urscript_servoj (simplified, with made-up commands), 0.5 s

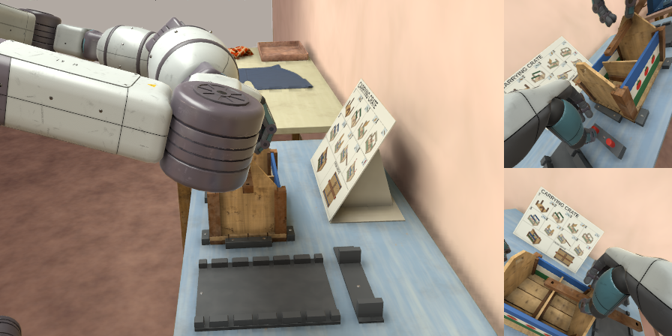R joints 102 25 -84 117 34 -104 98, 673 43 207, 6 -2 -100, 96 -26 6, 34, tips 21 30 153, 30 85 154, 6 85 154. L joints 80 64 -67 101 81 -41 -15, 721 302 84, 5 -4 -100, -71 71 -6, 24, tips 22 -36 153, 30 -80 154, 6 -80 155. Torso joints 408. Base. Camera 353 -1053 623, 27 88 -38, 95 -30 -3
right: servoj([1.7734, 0.4416, -1.4629, 2.0363, 0.6007, -1.8135, 1.7034])
right: rq_move(181)
right: set_thumb([0.021, 0.030, 0.153])
right: set_index([0.030, 0.085, 0.154])
right: set_middle([0.006, 0.085, 0.154])
left: servoj([1.4027, 1.1251, -1.1694, 1.7702, 1.4161, -0.7135, -0.2597])
left: rq_move(203)
left: set_thumb([0.022, -0.036, 0.153])
left: set_index([0.030, -0.080, 0.154])
left: set_middle([0.006, -0.080, 0.155])
set_torso([0.408])
set_base([0.000, 0.000, 0.0000])

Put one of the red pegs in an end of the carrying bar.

right: servoj([1.7398, 0.4426, -1.4983, 2.0149, 0.5543, -1.7697, 1.7095])
right: set_thumb([0.022, 0.030, 0.153])
right: set_index([0.030, 0.086, 0.155])
left: servoj([1.4018, 1.1250, -1.1699, 1.7699, 1.4160, -0.7127, -0.2600])
left: rq_move(202)
left: set_thumb([0.022, -0.035, 0.153])
left: set_index([0.030, -0.081, 0.154])
